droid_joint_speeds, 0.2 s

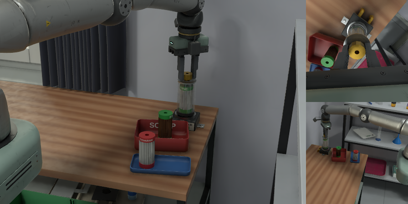R joints 19 83 1 21 -1 76 -58, 742 -237 867, 0 0 -100, 64 -77 0, 31. Torso joints 579. Base. Camera -535 -497 1336, 88 25 -40, 28 -96 2

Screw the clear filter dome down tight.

[-0.04, -0.01, -0.19, 0.02, 0.19, -0.01, 2.05, 1.00, 0.000, 0.000, 0.000, 0.00]
